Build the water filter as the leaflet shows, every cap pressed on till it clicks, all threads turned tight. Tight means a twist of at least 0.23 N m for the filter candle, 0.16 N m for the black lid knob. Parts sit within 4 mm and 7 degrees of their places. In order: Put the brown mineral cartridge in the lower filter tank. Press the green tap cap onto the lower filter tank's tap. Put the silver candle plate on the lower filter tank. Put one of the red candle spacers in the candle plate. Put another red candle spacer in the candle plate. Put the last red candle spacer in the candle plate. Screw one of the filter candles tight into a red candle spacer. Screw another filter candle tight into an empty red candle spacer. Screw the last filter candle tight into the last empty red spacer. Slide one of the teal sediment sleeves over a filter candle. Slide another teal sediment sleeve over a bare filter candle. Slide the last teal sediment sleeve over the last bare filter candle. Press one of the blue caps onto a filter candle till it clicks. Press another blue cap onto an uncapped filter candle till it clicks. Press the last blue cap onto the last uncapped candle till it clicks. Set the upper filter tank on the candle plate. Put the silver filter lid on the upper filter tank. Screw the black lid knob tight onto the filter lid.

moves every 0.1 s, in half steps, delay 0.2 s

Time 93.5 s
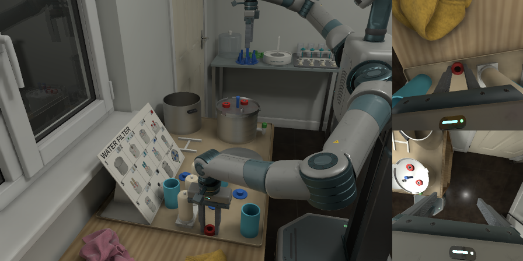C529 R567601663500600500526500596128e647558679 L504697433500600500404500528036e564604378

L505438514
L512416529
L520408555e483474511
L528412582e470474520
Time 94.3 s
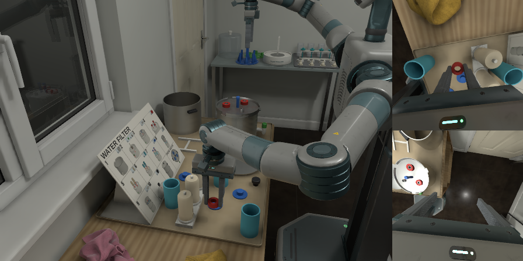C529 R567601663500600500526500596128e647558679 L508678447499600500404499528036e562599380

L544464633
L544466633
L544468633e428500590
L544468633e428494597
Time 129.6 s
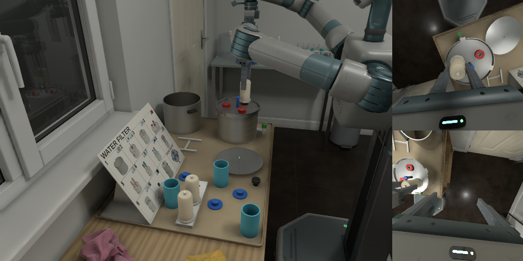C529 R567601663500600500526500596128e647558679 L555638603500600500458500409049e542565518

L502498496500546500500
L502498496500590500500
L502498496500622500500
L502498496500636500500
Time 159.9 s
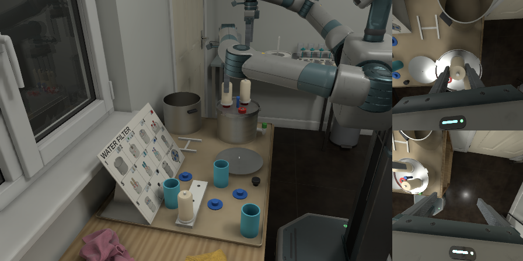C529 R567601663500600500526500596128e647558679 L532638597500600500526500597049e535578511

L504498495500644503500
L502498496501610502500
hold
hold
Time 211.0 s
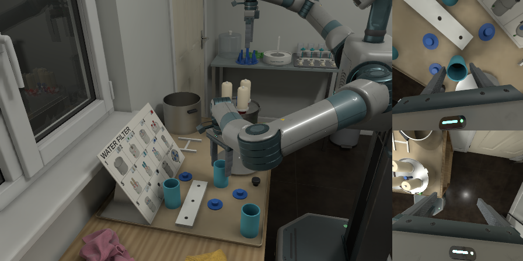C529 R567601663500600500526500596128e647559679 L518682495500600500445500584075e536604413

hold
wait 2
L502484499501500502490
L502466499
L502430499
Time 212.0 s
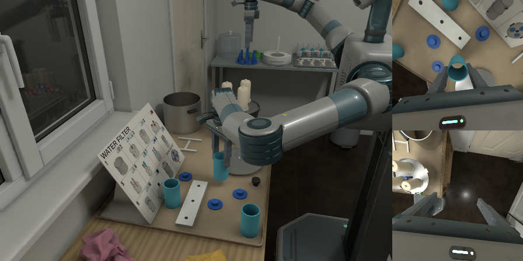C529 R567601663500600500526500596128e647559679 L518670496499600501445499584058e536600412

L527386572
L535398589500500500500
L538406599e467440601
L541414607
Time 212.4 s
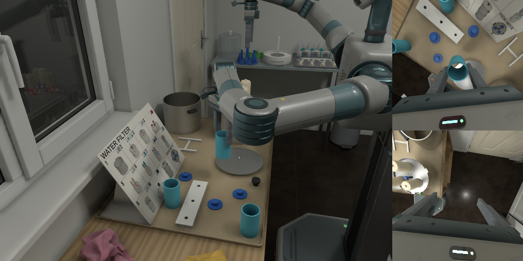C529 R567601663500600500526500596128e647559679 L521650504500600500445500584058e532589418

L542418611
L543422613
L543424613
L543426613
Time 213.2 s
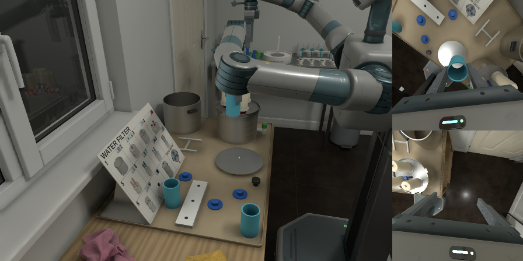C529 R567601663500600500526500596128e647559679 L534624542500600500445500584058e525571456

L543426613e528444622
L545426614
L545428614e547430618
L544432617e557426615
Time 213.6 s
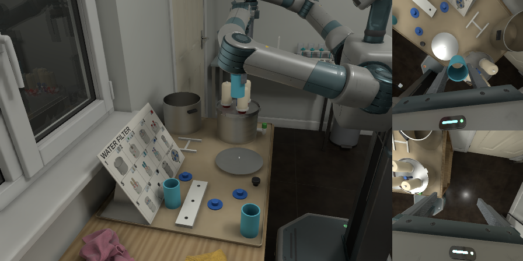C529 R567601663500600500526500596128e647559679 L541612561500600499445501584058e528562476

L544436617e564436617
L545446622e568458622
L545462622e569478623
L541488610
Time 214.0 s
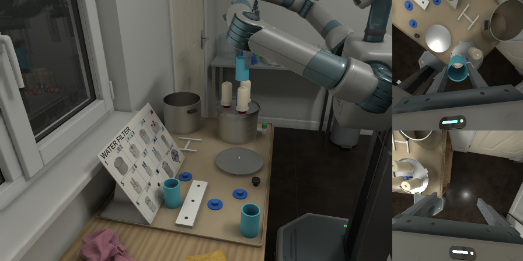C529 R567601663500600500526500596128e647558679 L548601581500600499445501584058e536550496

L535514589
L525542559
L514556535
L507552515
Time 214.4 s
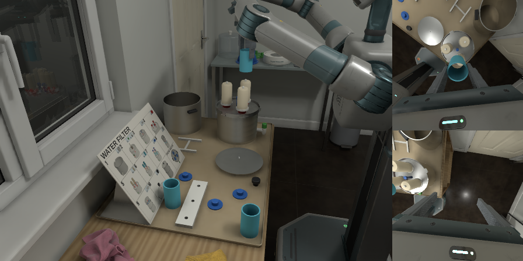C529 R567601664500600500526500596128e647559679 L555599599500600499445501584058e547547514

L504538505
L504520499
L503508498
hold
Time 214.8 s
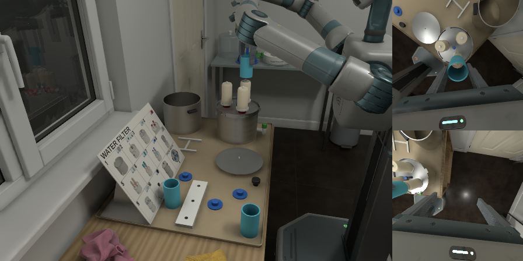C529 R567601663500600500526500596128e647558679 L556608603500600500445500584058e547552518

hold
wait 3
L502498496
L501498494
hold
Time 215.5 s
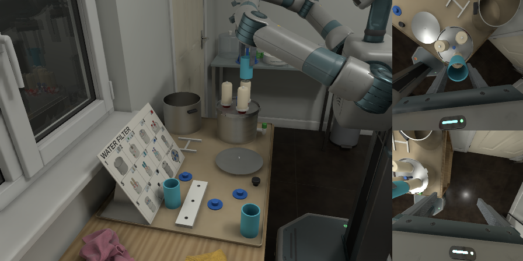C529 R567601663500600500526500596128e647559679 L556608603500600500445500584058e547553518

hold
hold
hold
L503514498
L502532499
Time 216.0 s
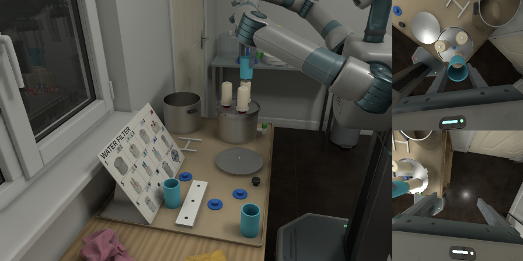C529 R567601663500600500526500596128e647559679 L555608602500600500445500584058e547553518

L502556499
L502570499
L503580498
L502582496
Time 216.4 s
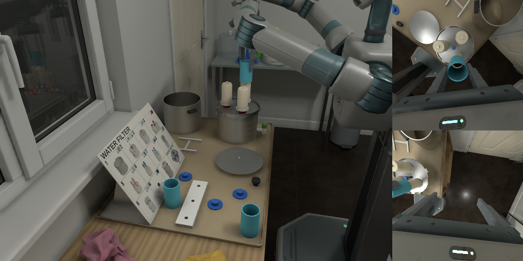C529 R567601663500600500526500596128e647559679 L555614603500600500445500584058e546555518

L502578496
L502570496
L502560496
L502548496
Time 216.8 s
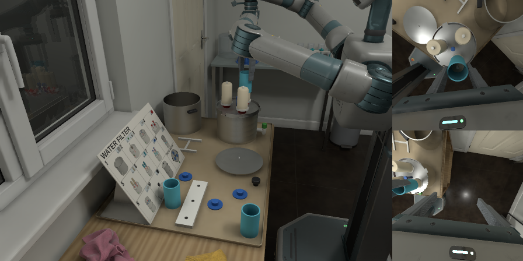C529 R567601663500600500526500596128e647559679 L555628603500600500445500584058e543563518

L502534496
L502522496
hold
L502504496
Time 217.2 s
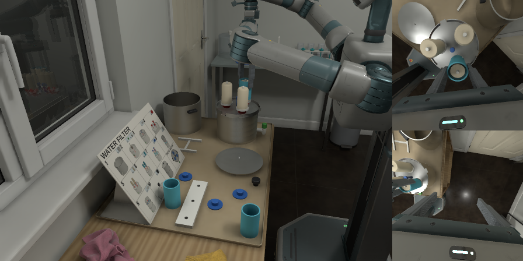C529 R567601663500600500526500596128e647559679 L555636603500600500445500584058e541568518

hold
hold
hold
L502498496500500500511
hold
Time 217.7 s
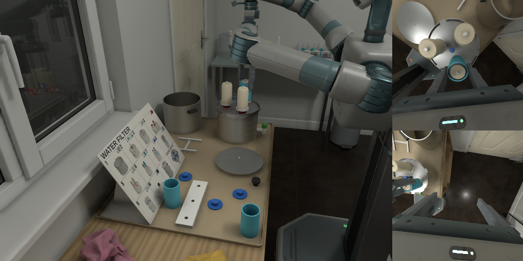C529 R567601663500600500526500596128e647559679 L555637603500600500445499584058e541569518

hold
hold
L502494499
L502482499
L500464497
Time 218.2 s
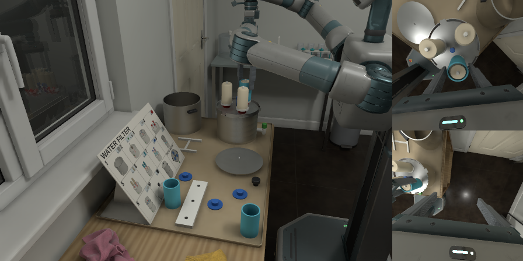C529 R567601663500600500526500596128e647559679 L556637602500600500445500584069e541569518

L498436491
L494414482
L481410462
L465420438500500500506
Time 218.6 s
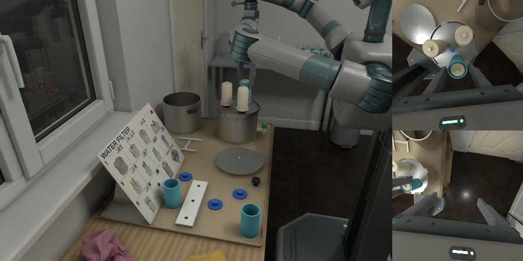C529 R567601663500600500526500596128e647559679 L555631602500600500445500584069e542566518

L448446409
L435470391
L428492379
L425508376
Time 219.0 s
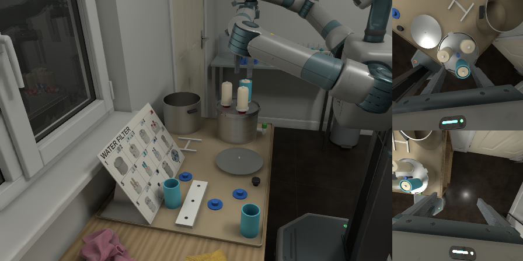C529 R567601663500600500526500596128e647559679 L549619592500600501445499584075e539559509

L428520376
L429530378e464522387
L429534378
L428536379
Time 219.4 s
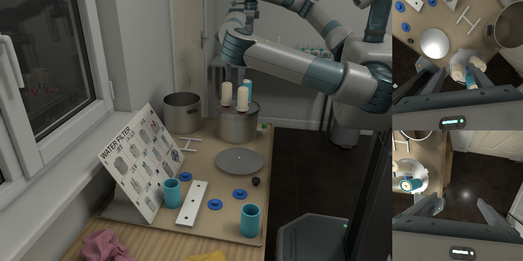C529 R567601663500600500526500596128e647559679 L536620572500600501445499584075e531560489

L428538379
L428538379
L428538379
L431538379
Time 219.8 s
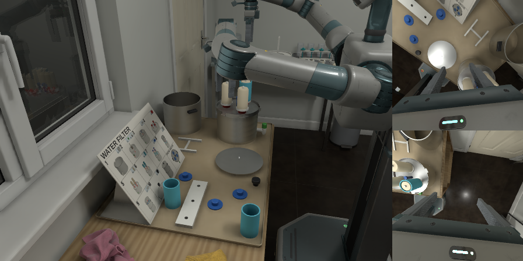C529 R567601663500600500526500596128e647559679 L524627552500600501445499584075e526565469

L428538379e502530398
L429538381
L428538379
L428538379
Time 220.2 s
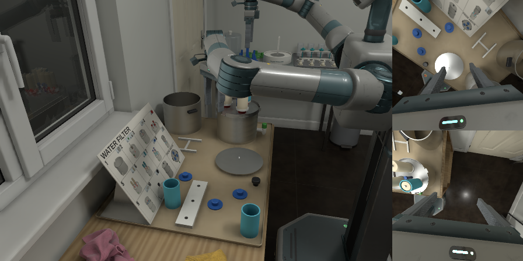C529 R567601663500600500526500596128e647559679 L512633533500600501445499584075e525571450

L428538379
L428540379
L428540379
L428538379e520524434
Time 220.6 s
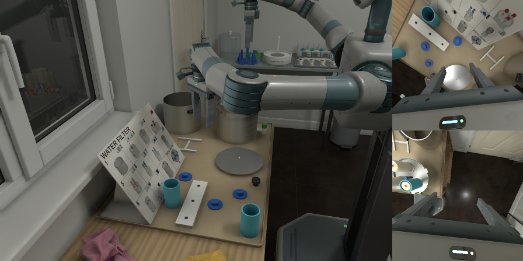C529 R567601663500600500526500596128e647559679 L500640513500600501445499584075e527576434

L431538379e523518437
L429538381e520520447
L430544382
L431552384
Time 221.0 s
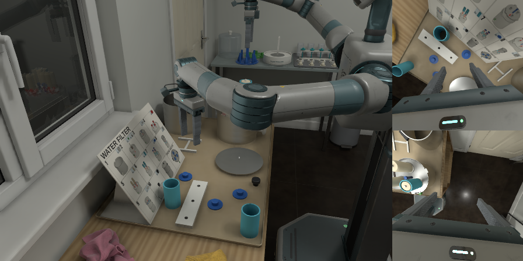C529 R567601663500600500526500596128e647559679 L488647494500600501445500584075e531580421

L437562392
L445570408
L459574430
L473570455
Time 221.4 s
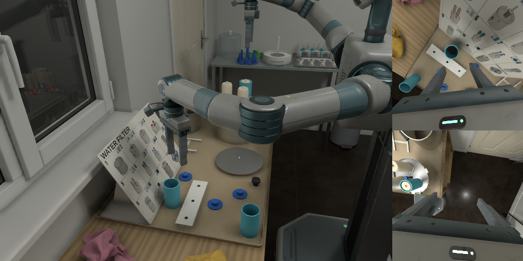C529 R567601663500600500526500596128e647559679 L476656475500600501445500584075e535585413

L486556475
L494538489
L499520496
hold
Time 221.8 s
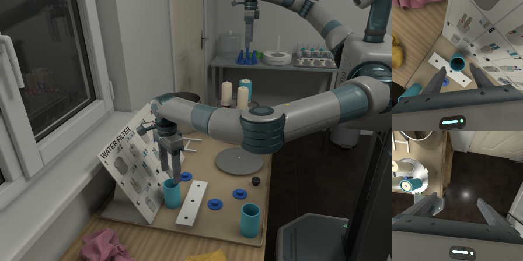C529 R567601663500600500526500596128e647559679 L471667468500600501445500584075e536591411

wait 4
L503498500
L504498502
hold
hold
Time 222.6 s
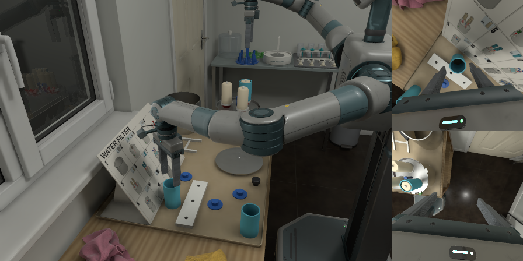C529 R567601663500600500526500596128e647559679 L471669467500600500445500584075e536592411

hold
hold
L500512500
L500528500
L500544500
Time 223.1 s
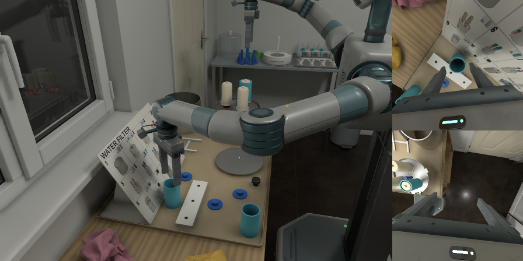C529 R567601663500600500526500596128e647559679 L471669468500600500445500584075e536592411

L502550499
L502548499
L502542499
L502530499
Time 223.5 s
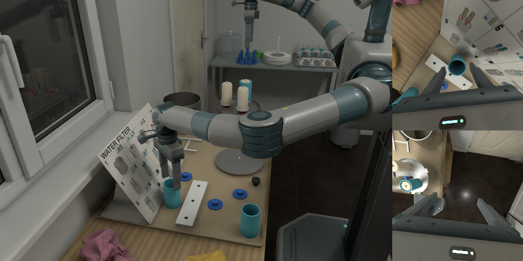C529 R567601663500600500526500596128e647559679 L471675468500600500445500584075e535595412

L502520499
hold
hold
hold
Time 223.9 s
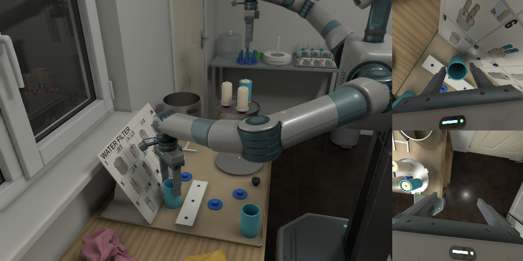C529 R567601663500600500526500596128e647559679 L471681468500600500445500584075e535598413

L503498500500500500475
hold
hold
hold
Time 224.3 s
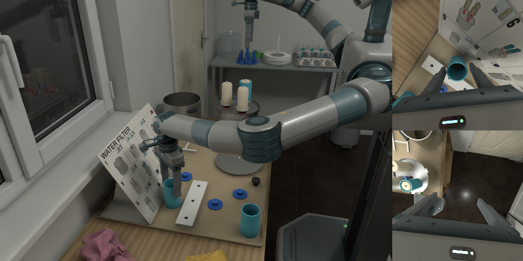C529 R567601663500600500526500596128e647559679 L471682468500600500445500584061e535598413

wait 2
L503484500500500500490
L505466506
L516438528e495466506
L528420554
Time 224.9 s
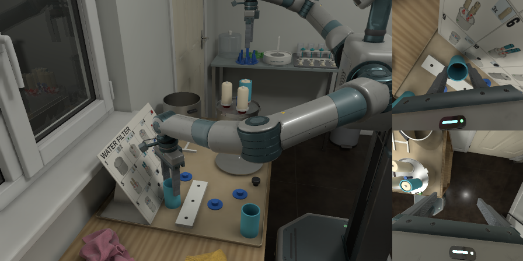C529 R567601663500600500526500596128e647559679 L471681468500600500445500584057e535598413

L542412581
L551416602
L556424613
L559430616
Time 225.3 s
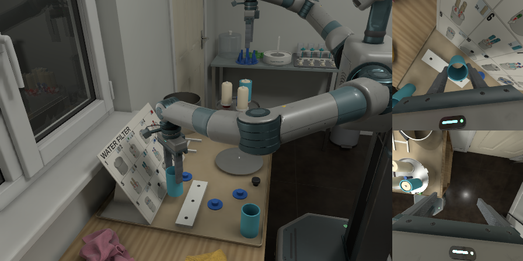C529 R567601663500600500526500596128e647559679 L475670475500600500445500584057e534592414

L559430616
L559432616
L560430618
L559430616e478460583
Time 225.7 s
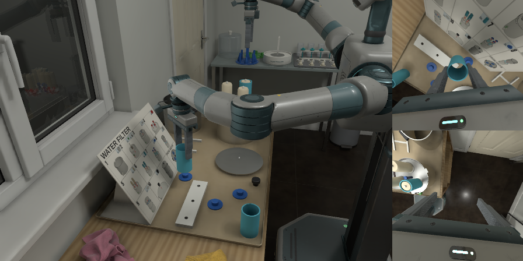C529 R567601663500600500526500596128e647559679 L484658494500600500445500584057e530587423

L560432618e480456589
L559430616
L560432618
L557430617
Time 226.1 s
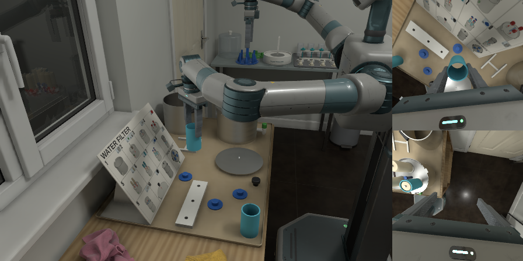C529 R567601663500600500526500596128e647559679 L493647514500600500445500584057e527580436

L559432616
L559432616
L559432616
L559430616
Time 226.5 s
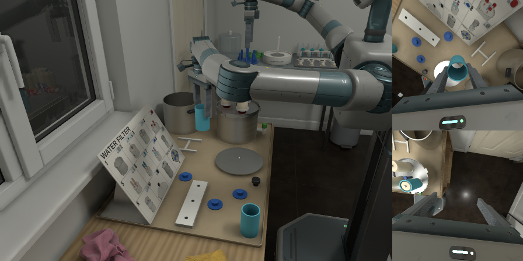C529 R567601663500600500526500596128e647559679 L502636534500600500445500584057e525573452

L559430616
L559430616
L559432616
L559432616
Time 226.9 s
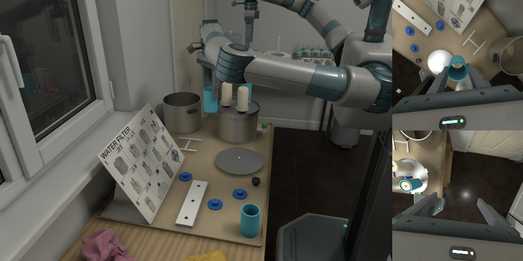C529 R567601663500600500526500596128e647559679 L512625554500600500445500584057e526566470

L559430616
L560432615
L558438612
L553450603
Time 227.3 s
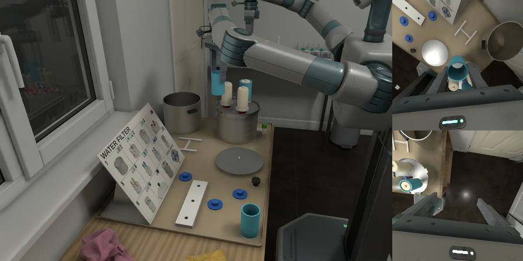C529 R567601663500600500526500596128e647558679 L521613574500600500445500584057e531559490

L544472584
L533498560
L518516534
L508522514
